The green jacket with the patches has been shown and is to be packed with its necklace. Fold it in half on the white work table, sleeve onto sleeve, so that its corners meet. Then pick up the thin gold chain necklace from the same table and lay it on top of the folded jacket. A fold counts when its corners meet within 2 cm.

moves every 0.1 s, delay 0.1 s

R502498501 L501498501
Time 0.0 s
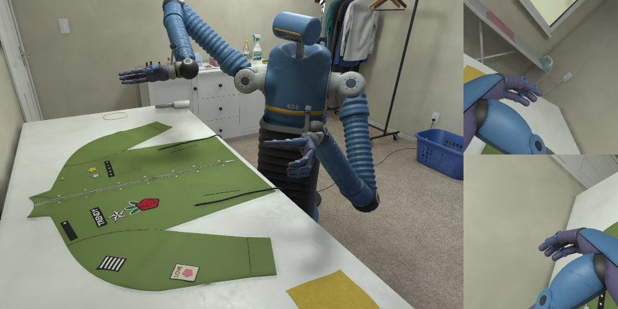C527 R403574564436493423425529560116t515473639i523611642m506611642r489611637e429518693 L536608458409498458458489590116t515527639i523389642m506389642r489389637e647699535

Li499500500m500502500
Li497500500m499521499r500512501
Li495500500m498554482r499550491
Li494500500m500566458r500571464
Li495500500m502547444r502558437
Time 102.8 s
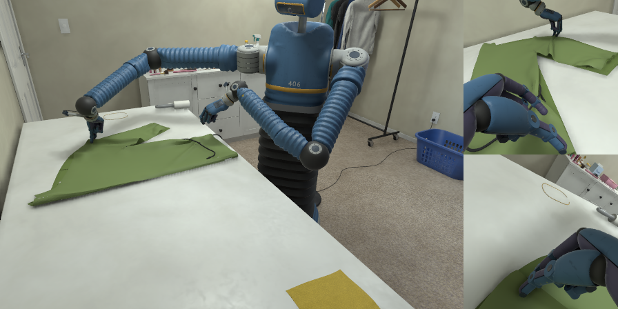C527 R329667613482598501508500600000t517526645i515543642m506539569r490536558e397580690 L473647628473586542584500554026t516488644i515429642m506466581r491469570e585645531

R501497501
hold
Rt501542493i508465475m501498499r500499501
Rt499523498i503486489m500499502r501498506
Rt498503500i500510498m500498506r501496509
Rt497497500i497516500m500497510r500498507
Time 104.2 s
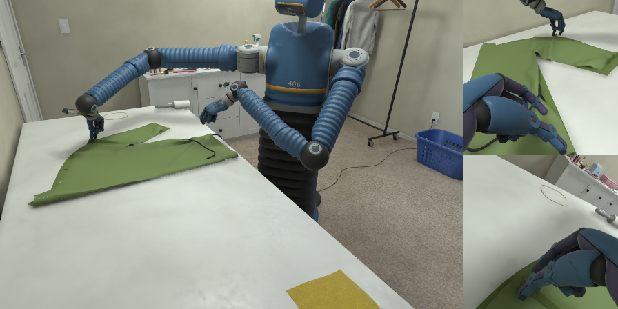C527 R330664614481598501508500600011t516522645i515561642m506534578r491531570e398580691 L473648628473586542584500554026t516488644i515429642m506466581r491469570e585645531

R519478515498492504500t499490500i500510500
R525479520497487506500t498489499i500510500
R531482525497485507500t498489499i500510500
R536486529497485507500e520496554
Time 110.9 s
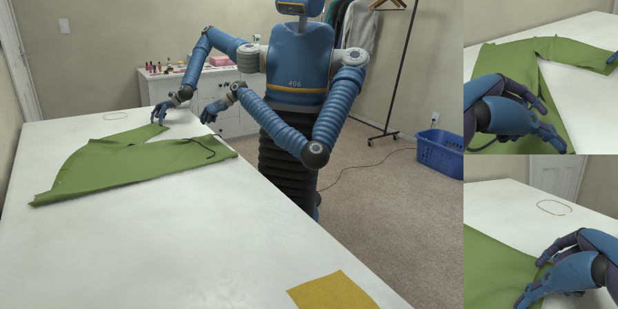C527 R396666672463579452421500561035t514506644i515576642m506535580r491531570e468561782 L473647629473586542584500554026t516488644i515429642m506466581r491469570e585645532

R501496491503500498500t500505500i500495500
R501498492503500498500t499505500i500495500
R501500494502500498500t499509501i501491498
R501501497t500527500i502476491m501499497r500501497
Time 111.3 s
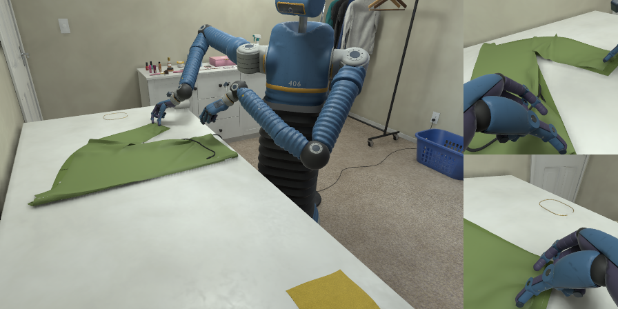C527 R396665669465582455421500561023t516514644i515568642m506536580r491531570e463559779 L473647628473586542584500554026t516488644i515429642m506466581r491469570e585645532

R501501499t501542497i504466485m501500496r500500496
Rt500530497i502479492m500500496r500500496
R501499501t497486499i499514508m500497503r500500503
Rt497478498i499518507
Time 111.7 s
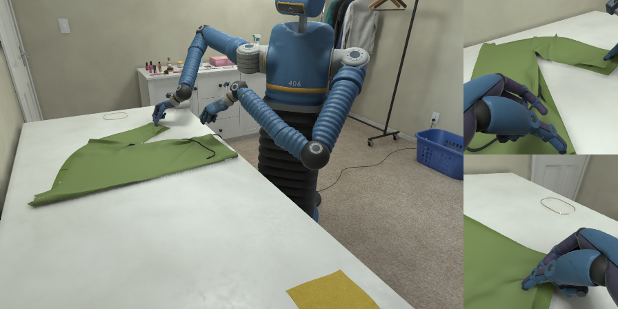C527 R396666668466583456421500561000t518536645i516547635m507537577r491531566e461559777 L473647628473586542584500554026t516488644i515429642m506466581r491469570e585645532

Rt496476498i499517505
Rt498491499r500500501
Rt498499500m500500501
Rt499502500
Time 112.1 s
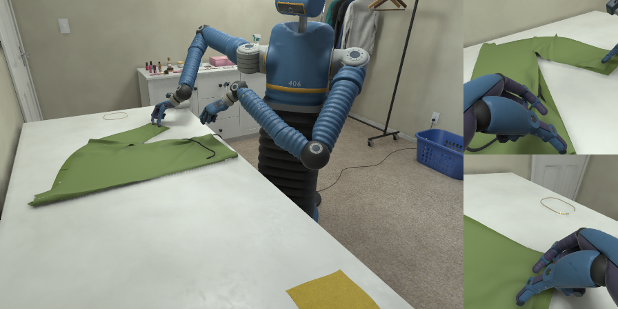C527 R396667668466583456421500561020t516515644i515565642m506534580r491532570e461559777 L473647628473586542584500554026t516488644i515429642m506466581r491469570e585645532

hold
R501500500
R501501500
hold
R501500501
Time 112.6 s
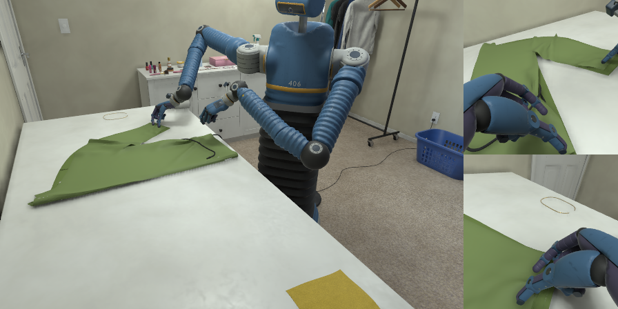C527 R396667668466583456421500561019t516516644i515566642m506534580r491532570e461560777 L473647628473586542584500554026t516488644i515429642m506466581r491469570e585645531

R501500501t498501500
R501500500
R501500500
Rt498503500i500497500
Rt498505500i500495500
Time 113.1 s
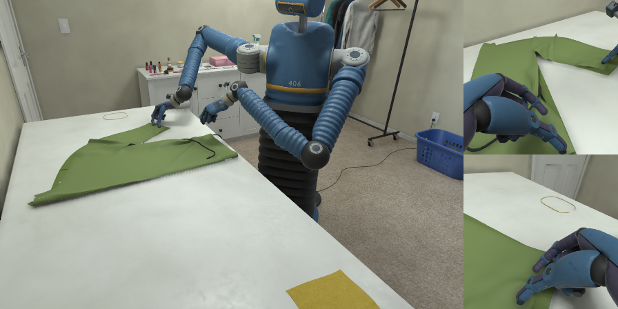C527 R396668668466583456421500561019t516516644i515565642m506534580r491532570e461560777 L473647628473586542584500554026t516488644i515429642m506466581r491469570e585645532

R501498500i500494500
Rt498505500i500494500
Rt498505500i500494500
Rt499505500i500494500
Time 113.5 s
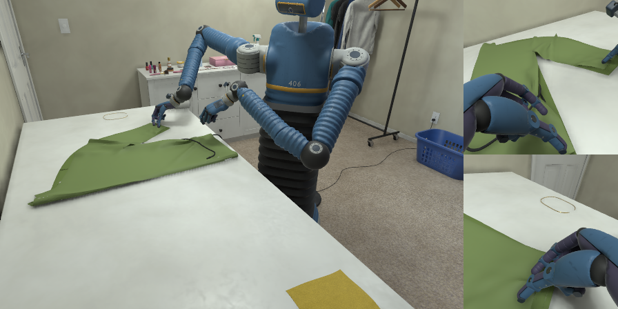C527 R396668668466583456421500561013t516519644i515559643m506535580r491532570e461560777 L473647628473586542584500554026t516488644i515429642m506466581r491469570e585645532

Ri500493499
Rt499505500i500493499
Rt498505500i500494500
Rt498505500i500495500
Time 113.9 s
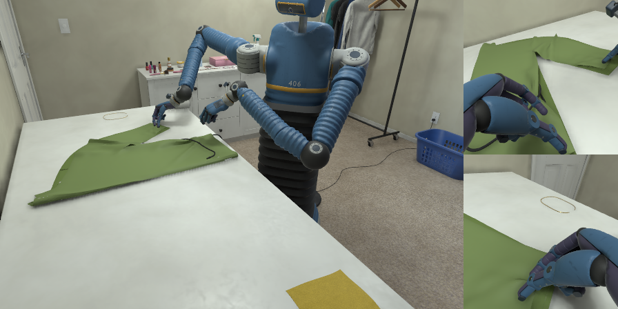C527 R396668668466583456421500561007t517522645i515552642m506535580r491532570e461560777 L473647628473586542584500554026t516488644i515429642m506466581r491469570e585645532

Rt498505500i500494500
Ri500494500
Rt498505500i500494500
Ri500494499
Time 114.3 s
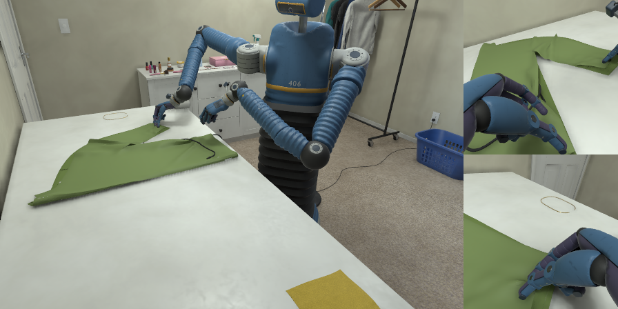C527 R396668668466583456421500561002t516523645i515546643m506535580r491532570e461560777 L473647628473586542584500554026t516488644i515429642m506466581r491469570e585645532

hold
Rt498505499
hold
Rt498506500i500513499
Ri500516498
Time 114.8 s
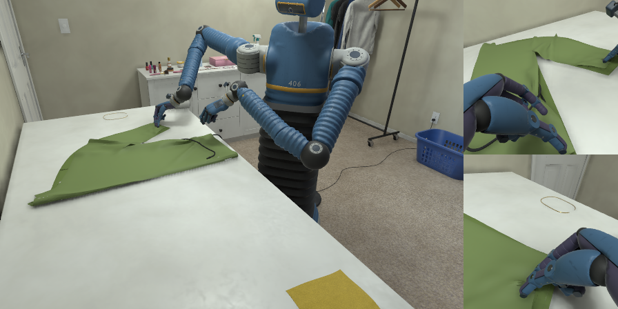C527 R396668668466583456421500561000t516526644i515543643m506535580r491532570e461560777 L473647628473586542584500554026t516488644i515429642m506466581r491469570e585645532

R501499501i500516498
Ri500511499
Ri500501501
Rt499504499i500500502
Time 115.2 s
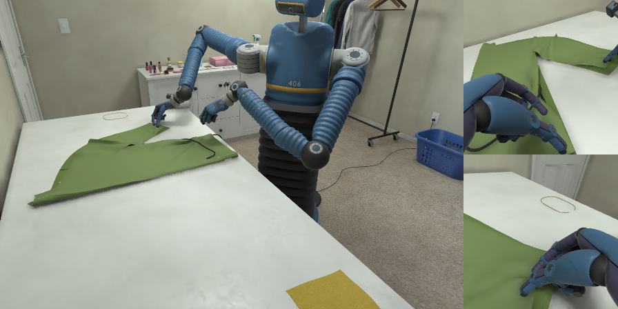C527 R397668668466583456421500561006t516527645i516561640m506535580r491532570e461560777 L473647628473586542584500554026t516488644i515429642m506466581r491469570e585645532

hold
Rt499505500i500497501
Rt498505499i499496500
Ri499495500
